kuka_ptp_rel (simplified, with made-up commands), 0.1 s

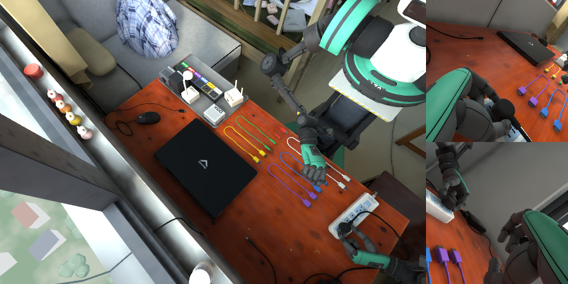R joints 33 35 -53 120 3 -29 22, 494 52 93, 60 35 -72, 38 66 64, 14, tips 17 26 106, 17 68 108, 6 44 74, -10 40 66, -22 39 60. L joints 46 46 -34 58 125 -79 -22, 528 248 43, -44 -78 -45, -87 49 0, 17, tips 17 -24 124, 15 -67 125, 7 -45 63, -10 -43 56, -22 -42 51. Torso joints 209. Base. Camera 857 -51 878, -27 -31 -91, -70 71 -3

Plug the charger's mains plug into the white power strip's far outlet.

R: GRIP(14.6)
L: PTP_REL {A1 -0.02, A2 -0.12, A3 0.00, A4 -0.25, A5 -0.04, A6 -0.05, A7 -0.21}
L: GRIP(2.5)
